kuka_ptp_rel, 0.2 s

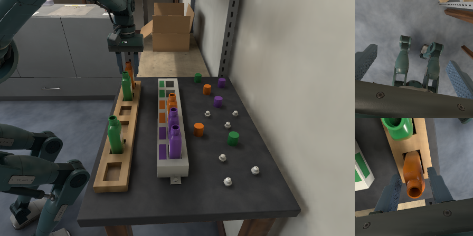R joints -34 134 28 109 -58 67 -12, 424 -293 87, -1 0 -100, -74 68 1, 43. L joints 151 25 -120 87 -38 97 -130, 398 124 319, 0 0 -100, 0 -100 0, 110. Torso joints 252. Base. Camera 16 -906 420, 59 54 -60, 69 -72 3

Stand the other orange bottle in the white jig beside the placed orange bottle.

R: PTP_REL {A1 -0.70, A2 0.04, A3 -0.34, A4 0.28, A5 -0.55, A6 -1.00, A7 0.26}
R: GRIP(36.7)
